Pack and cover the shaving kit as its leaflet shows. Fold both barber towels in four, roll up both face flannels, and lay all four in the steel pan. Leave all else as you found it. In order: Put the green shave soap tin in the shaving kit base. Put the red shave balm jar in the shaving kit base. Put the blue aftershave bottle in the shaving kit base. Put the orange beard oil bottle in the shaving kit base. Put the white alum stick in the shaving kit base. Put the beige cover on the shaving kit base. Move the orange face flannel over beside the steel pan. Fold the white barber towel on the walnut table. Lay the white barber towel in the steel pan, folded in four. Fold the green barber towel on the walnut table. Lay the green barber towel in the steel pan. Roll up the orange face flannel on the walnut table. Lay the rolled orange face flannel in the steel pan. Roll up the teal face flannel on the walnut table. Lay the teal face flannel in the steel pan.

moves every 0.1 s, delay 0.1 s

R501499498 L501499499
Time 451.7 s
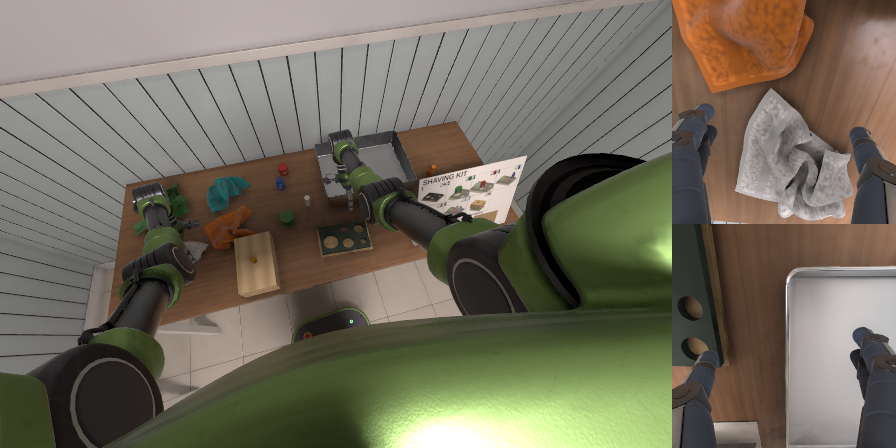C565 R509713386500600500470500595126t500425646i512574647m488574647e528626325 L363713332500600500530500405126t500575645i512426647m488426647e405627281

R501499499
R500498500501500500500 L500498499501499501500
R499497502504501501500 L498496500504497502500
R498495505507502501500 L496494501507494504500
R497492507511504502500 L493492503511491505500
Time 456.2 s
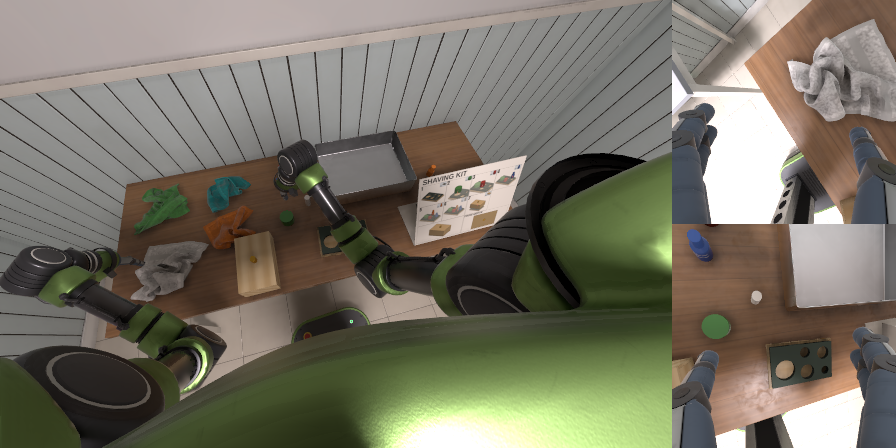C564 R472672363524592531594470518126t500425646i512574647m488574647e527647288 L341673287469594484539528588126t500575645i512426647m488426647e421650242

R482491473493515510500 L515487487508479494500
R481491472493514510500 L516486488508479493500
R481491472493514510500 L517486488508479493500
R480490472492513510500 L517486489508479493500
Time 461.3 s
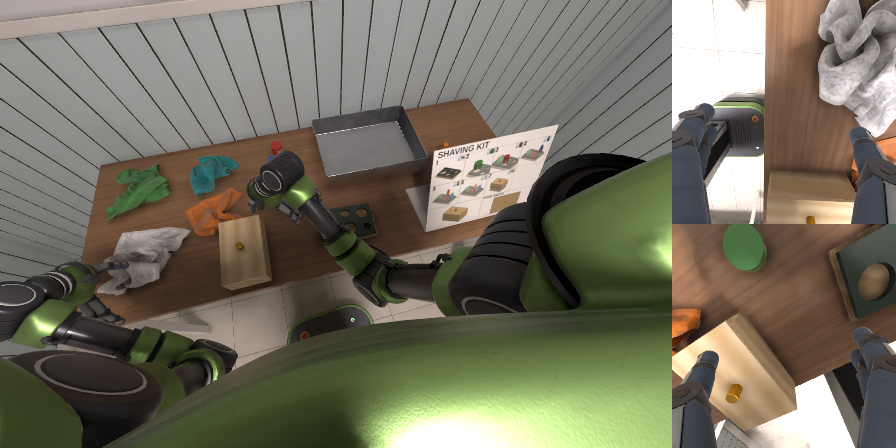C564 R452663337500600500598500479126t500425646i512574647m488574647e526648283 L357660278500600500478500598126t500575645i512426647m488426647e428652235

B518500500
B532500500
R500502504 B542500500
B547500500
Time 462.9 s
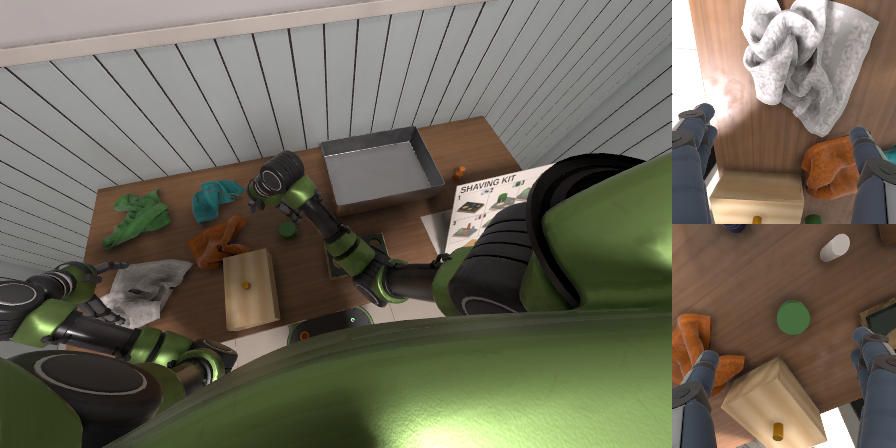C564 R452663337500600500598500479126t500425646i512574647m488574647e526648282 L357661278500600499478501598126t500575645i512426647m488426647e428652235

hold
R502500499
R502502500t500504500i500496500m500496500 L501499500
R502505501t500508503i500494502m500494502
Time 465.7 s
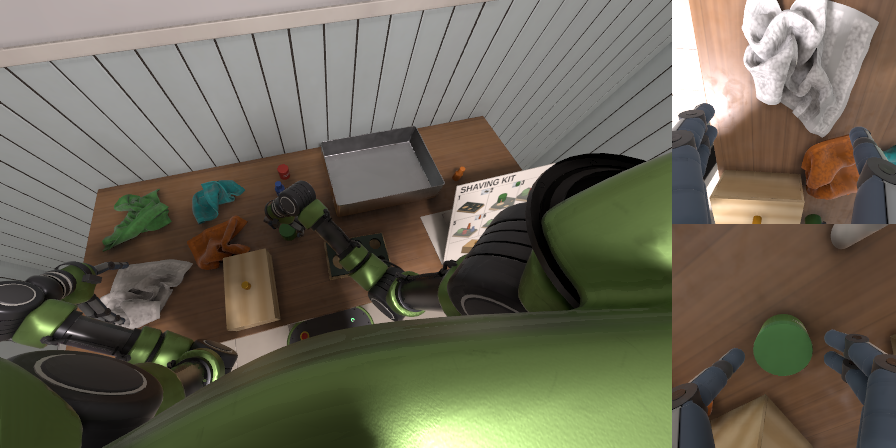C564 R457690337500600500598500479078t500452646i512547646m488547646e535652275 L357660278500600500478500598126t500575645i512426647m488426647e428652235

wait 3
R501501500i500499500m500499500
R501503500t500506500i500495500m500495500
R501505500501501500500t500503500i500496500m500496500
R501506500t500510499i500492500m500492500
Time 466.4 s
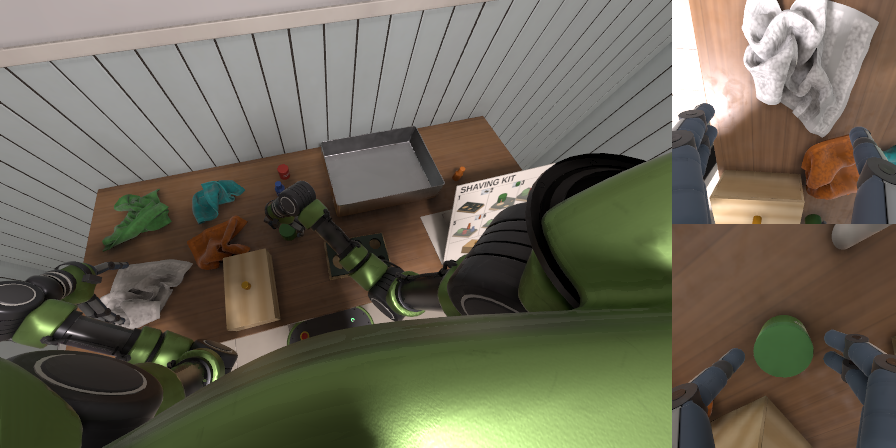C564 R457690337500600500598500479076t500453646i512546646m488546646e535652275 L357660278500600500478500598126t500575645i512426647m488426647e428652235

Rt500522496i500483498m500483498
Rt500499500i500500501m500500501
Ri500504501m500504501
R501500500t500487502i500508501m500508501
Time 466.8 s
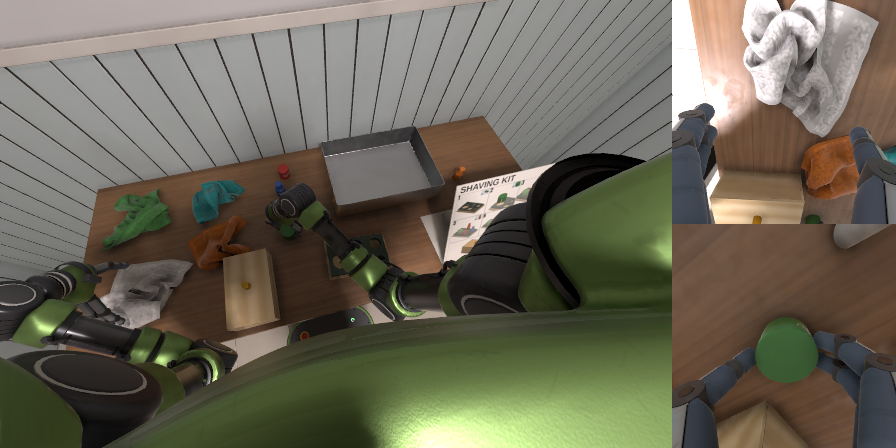C564 R457692337500600501598500478052t500466644i512536646m488536646e535652275 L357660278500600500478500598126t500575645i512426647m488426647e428652235

Rt500494501m500504500
Rt500499500i500502499
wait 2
Rt500507500i500492500m500492500
Rt500512500i500488501m500488500
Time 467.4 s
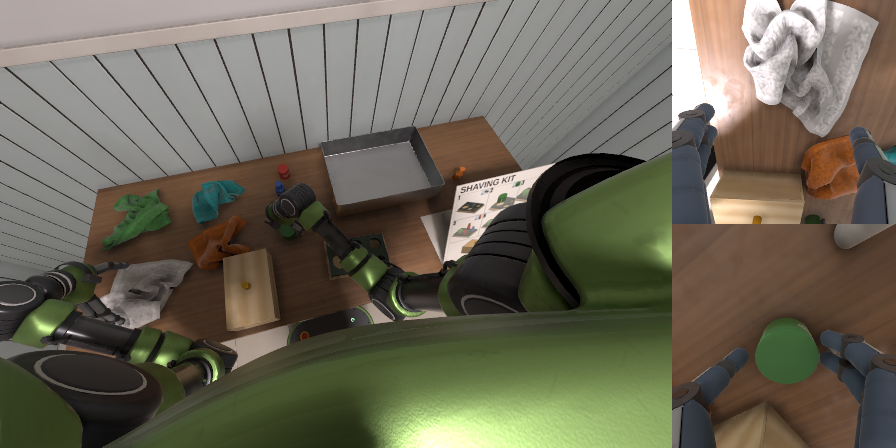C564 R456692337500600501598500478070t500456646i512543646m488543647e535652275 L357660278500600500478500598126t500575645i512426647m488426647e428652235

Rt500512500i500488501
Rt500501500i500499500m500499500
Rt500504499i500497499m500496499
Rt500510498i500493498m500492498
Rt500514497i500489498m500489498
hold
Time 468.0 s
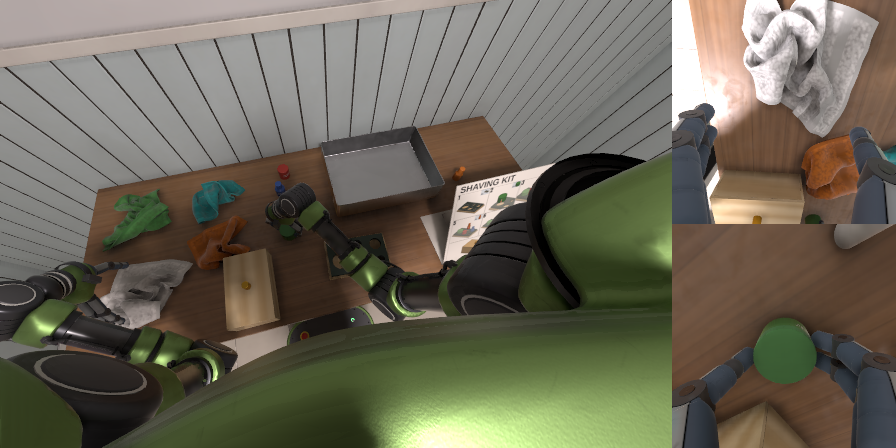C564 R456692337500600501598500478051t500466645i512534646m488534647e535652275 L357660278500600500478500598126t500575645i512426647m488426647e428652235

Rt500514497i500489498m500488498
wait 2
R502496499
R502493499
R505484498
R508475496
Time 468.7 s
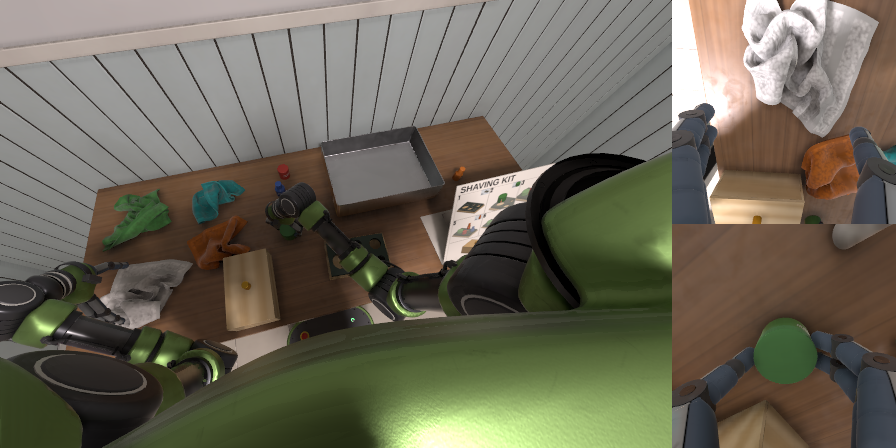C564 R457691337500600501598500478050t500466645i512534646m488534647e536652274 L357660278500600500478500598126t500575645i512426647m488426647e428652235

R514469493
R520468489
R529474483
R537482478
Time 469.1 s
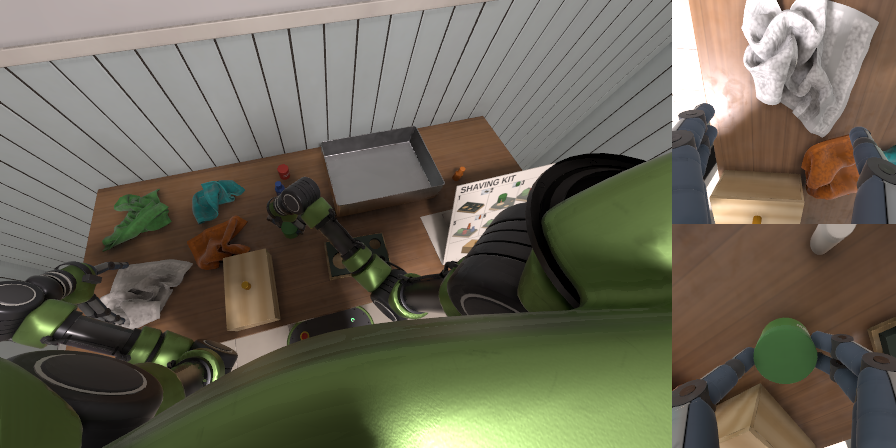C564 R462681334500600501598500478050t500466645i512534646m488534647e538652272 L357660278500600500478500598126t500575645i512426647m488426647e428652235

R543490475
R546495473
R548497472
R548498471
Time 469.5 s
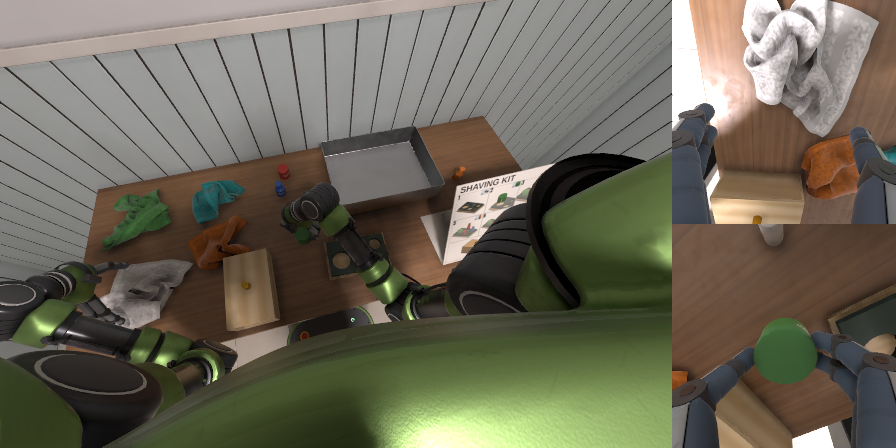C564 R473679327500600501598500478050t500466645i512534646m488534647e545653266 L357660278500600500478500598126t500575645i512426647m488426647e428652235

R549498471
R548499470
R548501472
R546504473
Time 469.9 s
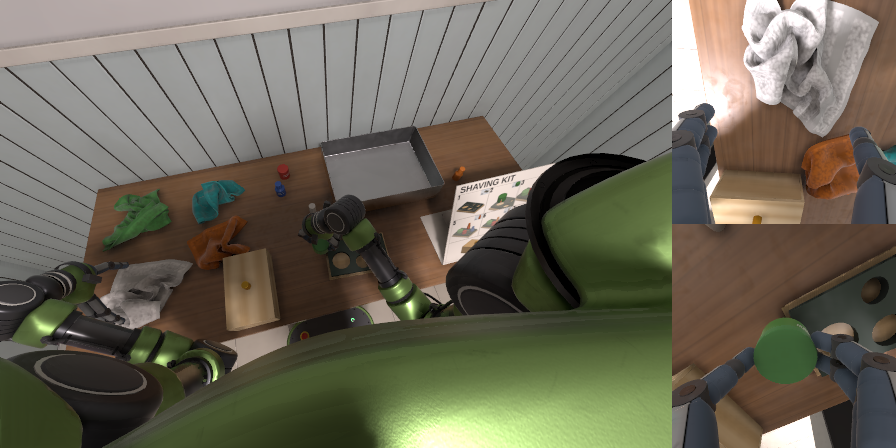C564 R488679319500600501598500478050t500466645i512534646m488534647e556652253 L357660278500600500478500598126t500575645i512426647m488426647e428652235

R540508476
R534512480
R524511486
R516509491
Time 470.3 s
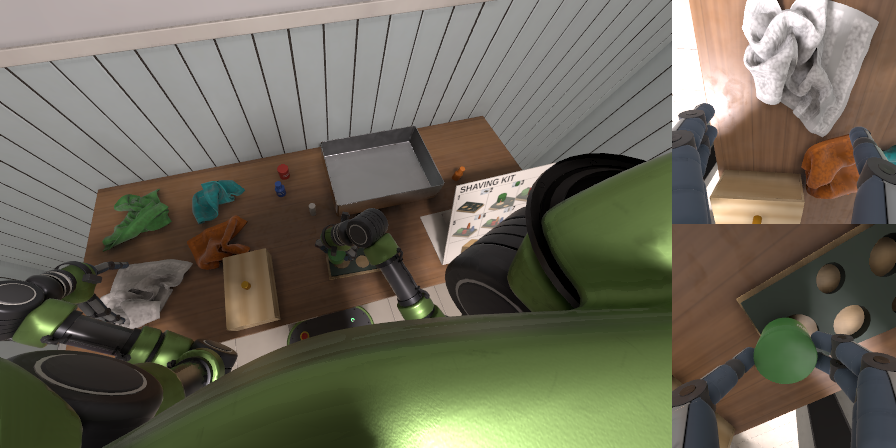C564 R500681312500600501598500478050t500466645i512533646m488534647e564649240 L357660278500600500478500598126t500575645i512426647m488426647e427652236

hold
hold
hold
hold
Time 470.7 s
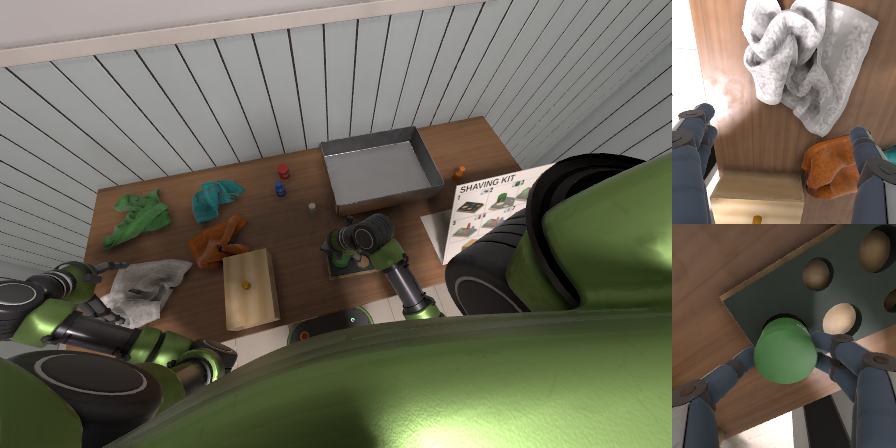C564 R503683310500600501598500478050t500466645i512533646m488534647e565647235 L357660278500600500478500598126t500575645i512426647m488426647e428652235

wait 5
R500501500
R500502500
R500503501
R501503501
hold
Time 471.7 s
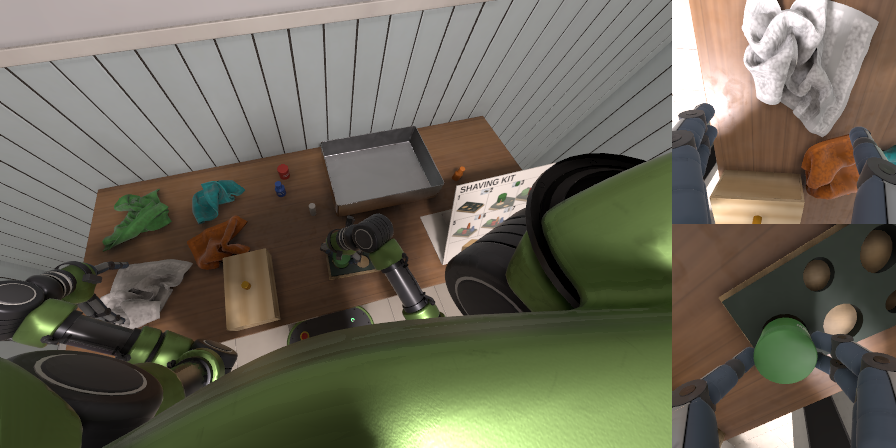C564 R503684310500600500598500478050t500466645i512533646m488534647e565647235 L357660278500600500478500598126t500575645i512426647m488426647e428652235

R501501500
hold
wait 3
R501500499
R501502499
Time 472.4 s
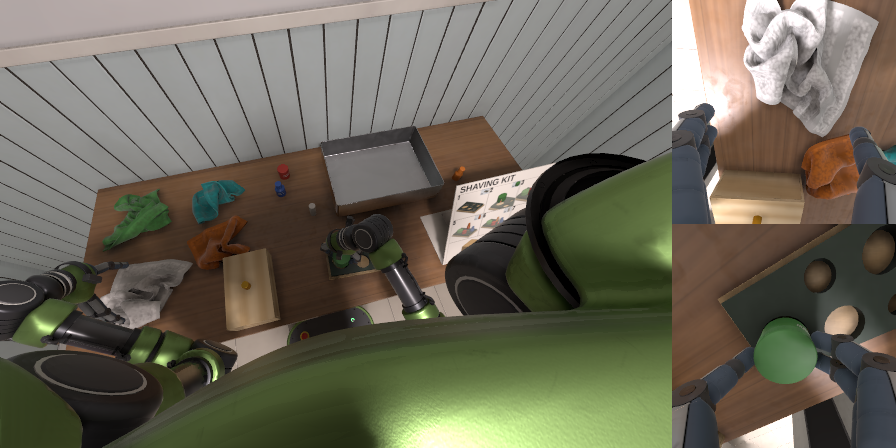C564 R503685310500600501598500478050t500466645i512533646m488534647e565647235 L357660278500600500478500598126t500575645i512426647m488426647e428652235

R501503499
R501504499
R501505499
R501506499
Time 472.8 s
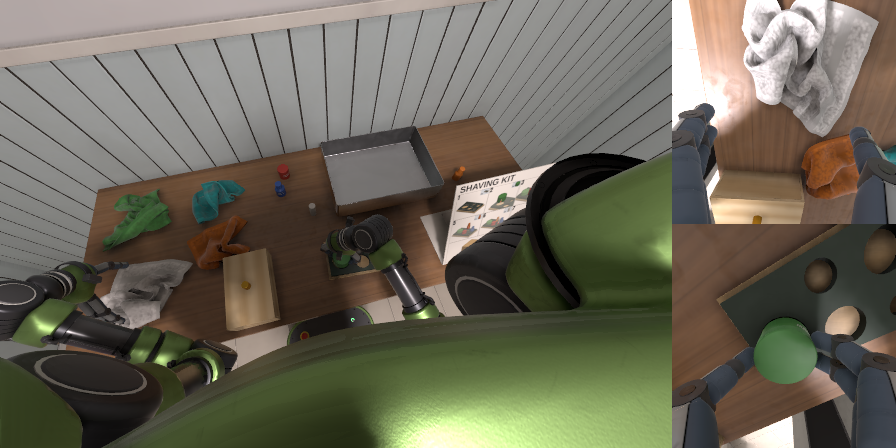C564 R503686310500600501598500478050t500466645i512533646m488534647e565647235 L357660278500600500478500598126t500575645i512426647m488426647e428652235

R501506499
R501506500
R501506500
R501506500
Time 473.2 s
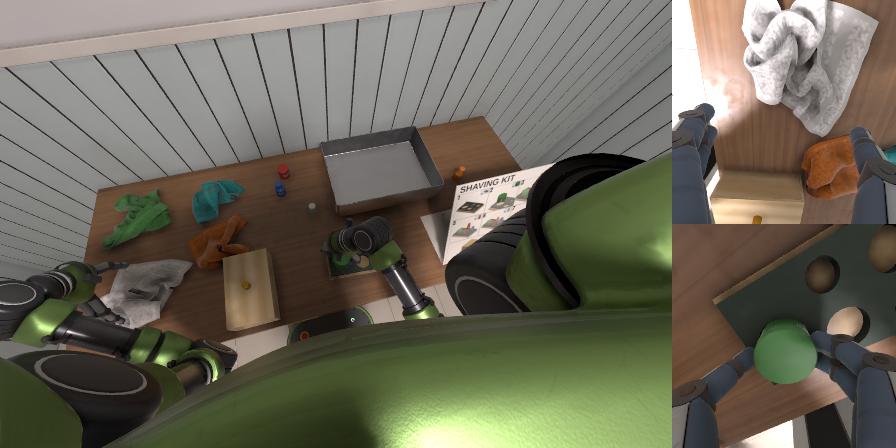C564 R503688310500600501598500478050t500466645i512533646m488534647e566647234 L357660278500600500478500598126t500575645i512426647m488426647e428652235

R501506499
R501505499
R501504499
hold
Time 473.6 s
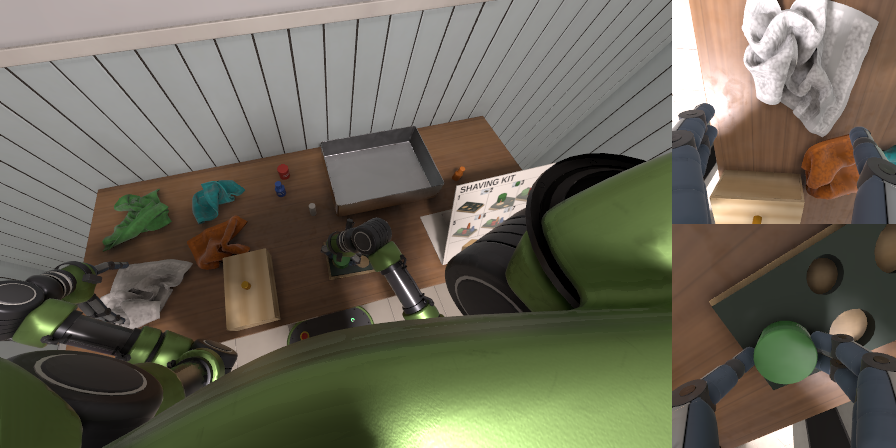C564 R503689311500600501598500478050t500466645i512533646m488534647e566647234 L357660278500600500478500598126t500575645i512426647m488426647e428652235

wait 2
Rt500506499i500494499m500494499
R501501499t500500501i500500501m500500501
Rt500498500i500502500m500502500
Rt500497500i500503500m500503500
Rt500497500i500504500m500504500
Rt500494500i500506500m500505500
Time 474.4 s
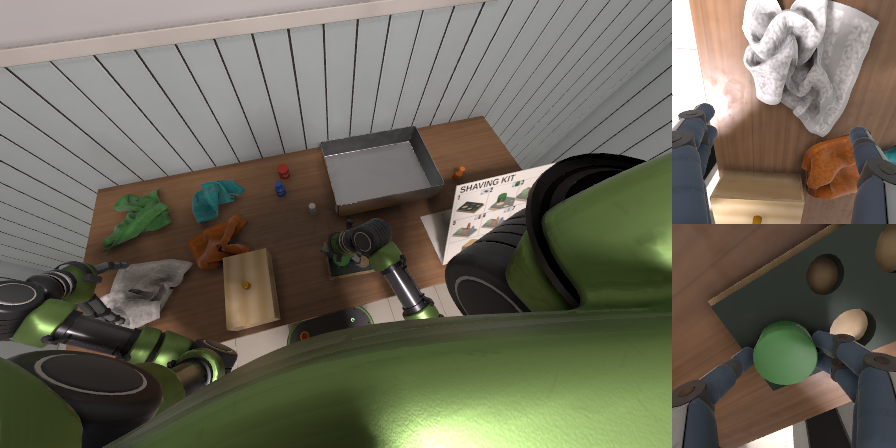C564 R503690310500600501598500478055t500463645i512536646m488536647e566647234 L357660278500600500478500598126t500575645i512426647m488426647e428652235

hold
Ri500503500
hold
R501497500
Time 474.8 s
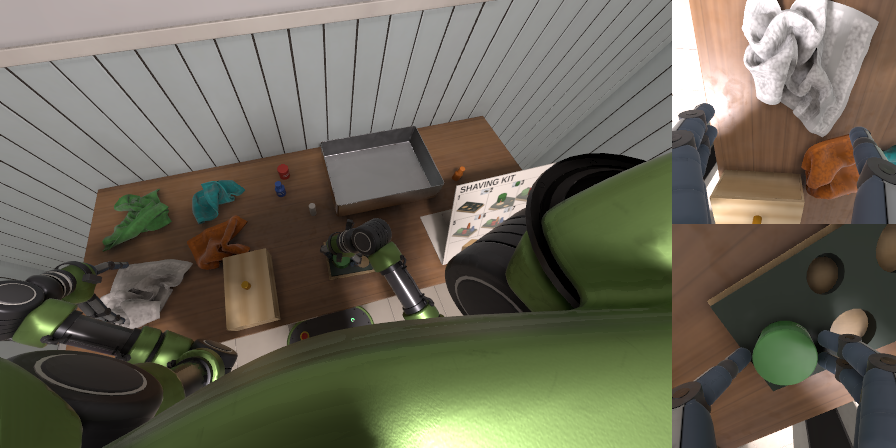C564 R503690310500600501598500478065t500458645i512541647m488540647e566647234 L357660278500600500478500598126t500575645i512426647m488426647e428652235

R500493500
R500483501
R498473502
R494465508500502500500
